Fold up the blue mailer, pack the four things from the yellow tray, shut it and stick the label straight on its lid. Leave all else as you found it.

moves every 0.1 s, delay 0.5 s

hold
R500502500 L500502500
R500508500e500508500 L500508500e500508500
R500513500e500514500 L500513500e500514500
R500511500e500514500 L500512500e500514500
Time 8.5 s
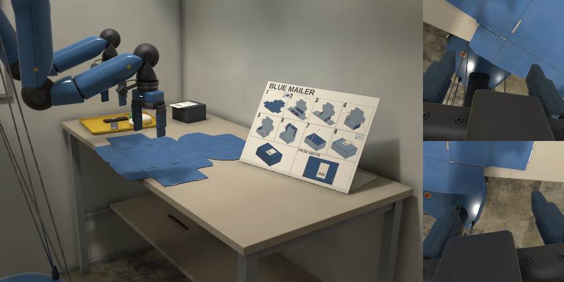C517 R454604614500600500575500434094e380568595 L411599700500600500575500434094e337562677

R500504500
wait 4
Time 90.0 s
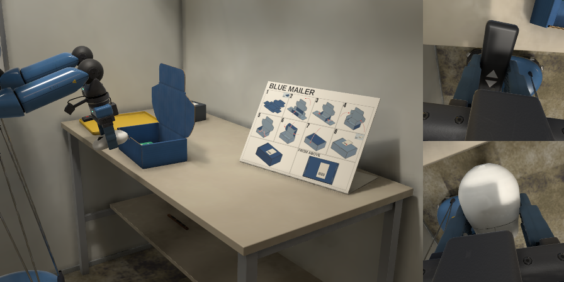C517 R424613614517598508544500410061e344572572 L397614702514599508545501411033e310573677

L548507488498499502500
L534521493498499504500
L518534498497500505500
L507539501497500504500
L503537502497500503500
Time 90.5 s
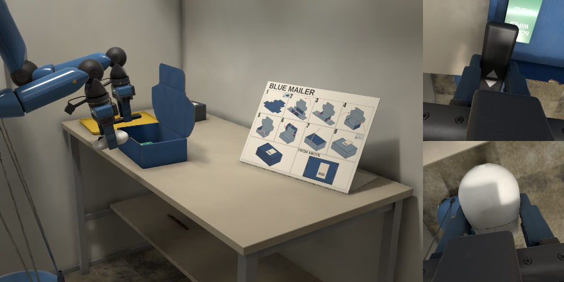C517 R424613614517598508544500410061e344572572 L428615693509600505547500412033e344567681

L501531502
L500522501500500500510
L499512500500500500506
hold
hold
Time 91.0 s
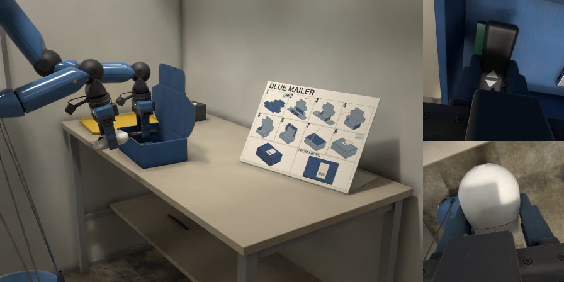C517 R424613614517598508544500410061e344572572 L439632691500600500548500412033e361559682

L498502500500500500500
hold
hold
hold
L499501500
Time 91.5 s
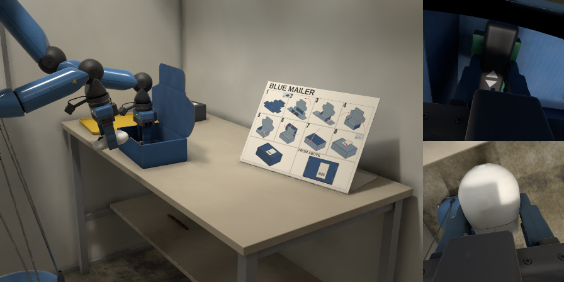C517 R424613614517598508544500410061e344572572 L439637692500600500548500412033e363557683

hold
hold
R508500521500500501500 L499480500
R516500541499499502500 L499458501
R519500549499498502500 L500450502500502499500
R519500549499499502500 L499453505500505499491
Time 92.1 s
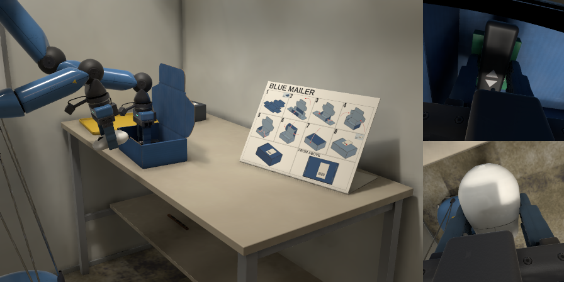C517 R424613614517598508544500410061e344572572 L439638692500600500548500412039e362557683

R518500549499499502500 L496463511502512497500
R518500548500499503500 L494475518504520495500
R518499548500499502500 L493482521504524493500
R518499548499499502500 L493485522504525493500
R518500548499499502500 L493486522504525493500
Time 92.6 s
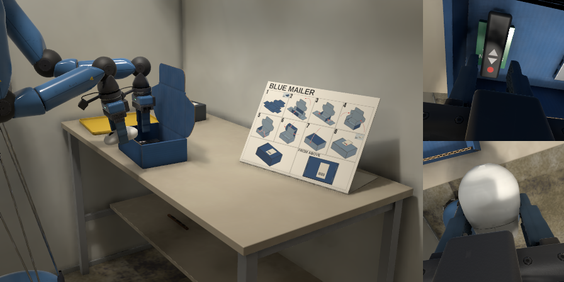C517 R430614631515599507545499411061e357573579 L439621692501600500546500411039e359560682

R519502546500499502500 L494487521505525493500
R517511539500499503500 L494487520505525492500
R513521530499499504500 L494486520504525492500
R508531517498499504500 L494486520504525493500
R505538506498500503500 L493487519504525493500
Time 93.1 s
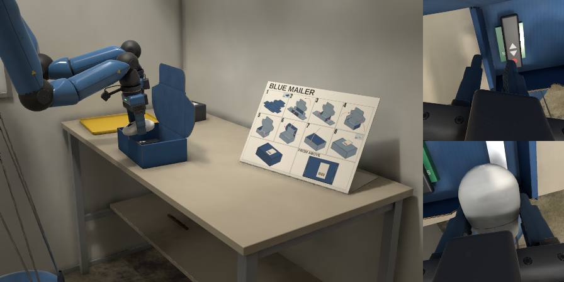C517 R440614658510599504546499411061e377570597 L436608702514599504508503400030e351564684

R503540501499500503500 L493487519504525492500
R503536500499500503500 L494486519505525492500
R502529499 L494486519505525493500
R500521499500500500510 L494487519504525493500
R499511499501500500506 L497488520500525494500
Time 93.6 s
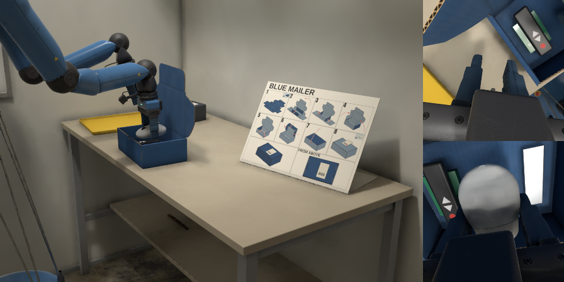C517 R447626674503600501548499412061e391560614 L433601713529596501462513408030e343567687

L500491519496523496500
R500501499500500500500 L506496517492516499500
L511501513488510503500
L513504510485506506500
L514505508485503508500
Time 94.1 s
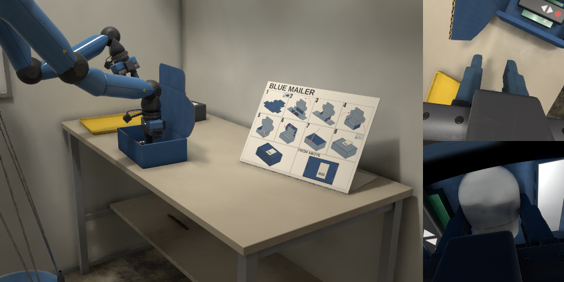C517 R448641674500600500548500412061e397554620 L429593725541590488424527441030e340567694

L515505507485501508500
L514504506486501507500
L508502504492501505500
L502500501497500502500
hold
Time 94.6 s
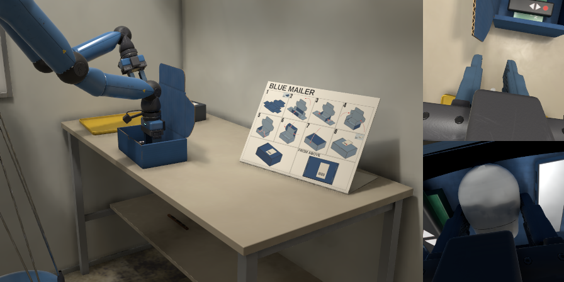C517 R448642674500600500548500412067e397554620 L434594732533587463413512452030e350560705

hold
R500478500
R500456500
R500447500
R501448498500498500463
